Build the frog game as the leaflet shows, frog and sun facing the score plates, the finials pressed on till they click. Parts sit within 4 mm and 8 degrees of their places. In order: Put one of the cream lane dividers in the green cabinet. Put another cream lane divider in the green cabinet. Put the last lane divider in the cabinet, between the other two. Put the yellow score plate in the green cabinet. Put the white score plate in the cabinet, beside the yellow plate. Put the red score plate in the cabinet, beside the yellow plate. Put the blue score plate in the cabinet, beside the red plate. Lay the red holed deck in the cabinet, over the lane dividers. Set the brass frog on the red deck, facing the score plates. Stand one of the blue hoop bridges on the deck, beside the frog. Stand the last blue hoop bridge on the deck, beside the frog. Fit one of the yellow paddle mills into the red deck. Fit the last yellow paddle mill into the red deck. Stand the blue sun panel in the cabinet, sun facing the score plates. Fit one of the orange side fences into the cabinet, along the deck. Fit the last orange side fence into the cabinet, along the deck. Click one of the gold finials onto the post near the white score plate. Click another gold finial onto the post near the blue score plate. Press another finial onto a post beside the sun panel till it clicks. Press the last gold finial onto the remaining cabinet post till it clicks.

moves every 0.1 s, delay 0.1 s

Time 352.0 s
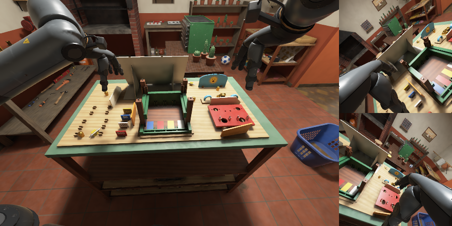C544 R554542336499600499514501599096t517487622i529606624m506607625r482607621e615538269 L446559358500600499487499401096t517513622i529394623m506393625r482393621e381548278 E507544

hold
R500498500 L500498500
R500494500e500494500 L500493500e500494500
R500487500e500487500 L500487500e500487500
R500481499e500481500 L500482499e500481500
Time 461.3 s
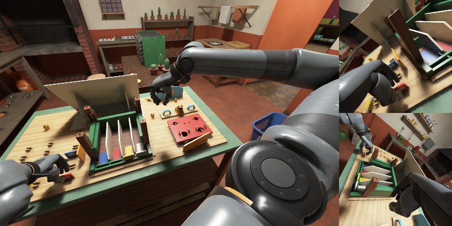C540 R492576362499600504404498528013t517532623i525562625m506562625r487541566e592526308 L398624306501600499537499407022t516473623i525434625m506434625r487460567e378557198 E461540

hold
Lt500498500i500504499m500503500
Lt500495500i499506499m500505500
Lm500505500
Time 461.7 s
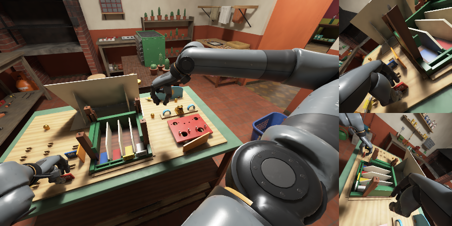C539 R492576362498600504404498528013t517532623i525562625m506562625r487541566e592526308 L398624306501600499537499407018t516471623i525437624m506437625r487460567e378558198 E461540

Lt500496500i500504500m500505500
Lt500496500i500503500m500505500
Li500504500m500505500
Lt500496500i500504500m500505500
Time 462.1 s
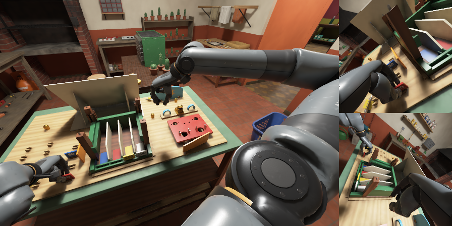C539 R492576362498600504404498528013t517532623i525562625m506562625r487541566e592526308 L397624306501600499537499407007t517466623i525442624m506443625r487460567e378558198 E461540

Lt500496500i500504500m500505500
Lt500501500i500504500m500501499
Li500504500m500500499
Lt501496499i500500499m500503499
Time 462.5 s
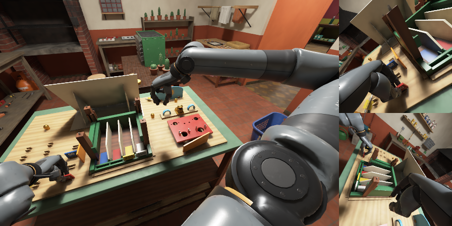C539 R492576362498600504404498528013t517532623i525562625m506562625r487541566e592526308 L397624306501600499536499407005t516466624i524445625m506445625r487460567e378558198 E461540

Lt501490497i500501499m500506498r500500498
Lt502485496i500502498m500507497r500500497
Li500504499m500507497
L500499500t501488497r500500497
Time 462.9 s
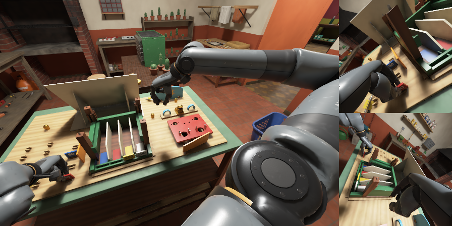C539 R492576362498600504404498528013t517532623i525562625m506562625r487541566e592526308 L397624306501600499536499407002t517464623i524445624m506445625r487460564e378558198 E461540

L500494500r500500497
L500488499i500505498m500508496
L500485499r500500497
L501486500
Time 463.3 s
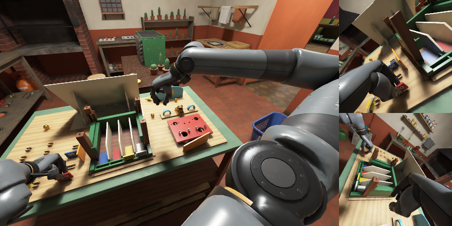C540 R492576362499600504404498528013t517532623i525562625m506562625r487541566e592526308 L397621306501600499536499407001t517463624i524445624m506446625r487460561e378557198 E461540

L501491500
L500497500r500499498
hold
hold
L504485499r500499498
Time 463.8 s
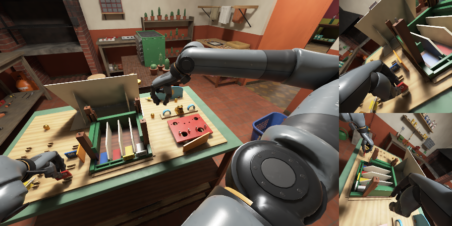C540 R492576362498600504404498528013t517532623i525562625m506562625r487541566e592526308 L397618306501600499537499407001t517463624i524445624m506446625r487459558e378555198 E461540

L510472497
L528474491500502500500e499486498
L546484486499504500500e499491502
L556492489499505500500
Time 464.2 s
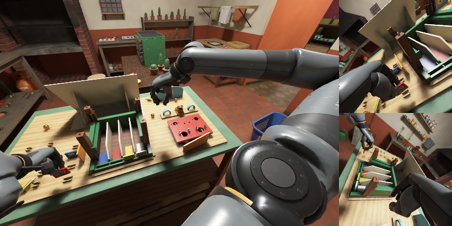C540 R492576362499600504404498528013t517532623i525562625m506562625r487541566e592526308 L403610305501600499536499407001t517463624i524445624m506446625r487458556e378551197 E461540

L558498498500505500500
L553500515500505499500
L547500531499504499500
L542500543499504499500e513507562
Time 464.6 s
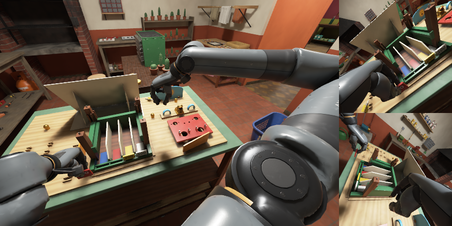C539 R492575362499600504404498528013t517532623i525562625m506562625r487541566e592526308 L429607306501600499528499404001t517463624i524445624m506446625r487458556e379555214 E461540

L536502545500504499500
L524511532500503500500
L512521516
L503516505501501499500
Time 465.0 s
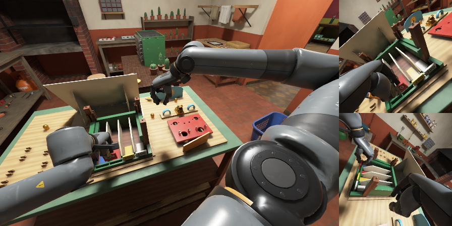C540 R492575362498600503404498528013t517532623i525562625m506562625r487541566e592526307 L443611321501600497523497403001t517463624i524445624m506446625r487458556e385559231 E461540

L500506500
L498500500
hold
hold
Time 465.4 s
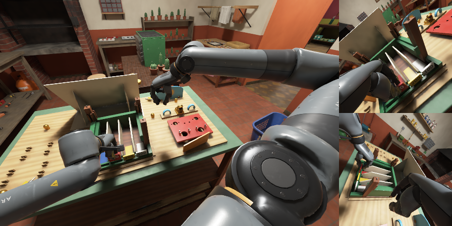C539 R492575362499600504404498528013t517532623i525562625m506562625r487541566e592526308 L443614322502600498523497403001t517463624i524445624m506446625r487458556e386560232 E461540

L500500500
hold
hold
hold
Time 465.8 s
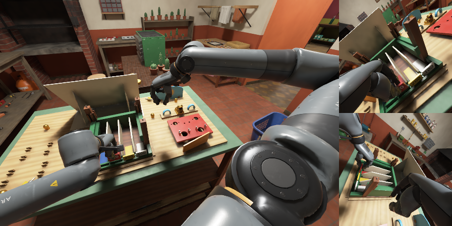C539 R492575362498600504404498528013t517532623i525562625m506562625r487541566e592526308 L443614322502600498523498403001t517463624i524445624m506446625r487458556e385560231 E461540

L500505500500498501500
L500510500501496501500
L500513499
L500513499
